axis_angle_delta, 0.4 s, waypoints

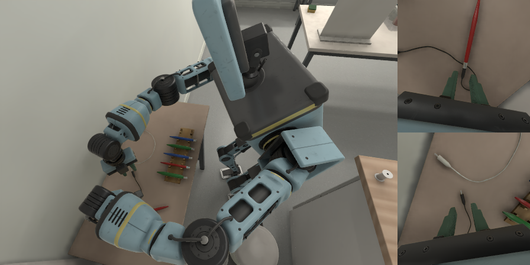R 611 65 61, 0 0 -100, -96 -29 1, 32. L 625 230 48, 0 -1 -100, 3 100 -1, 26. Base. Camera 367 399 750, -10 -54 -84, -97 23 -4

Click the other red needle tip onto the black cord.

right position: 0.0 0.0 0.0; rotation: -0.24 -0.95 -0.22 0.1
left position: -12.5 -5.2 2.1; rotation: 0.00 -0.01 -1.00 13.7; gripper: 3.2
base: 0.0 0.0 0.0
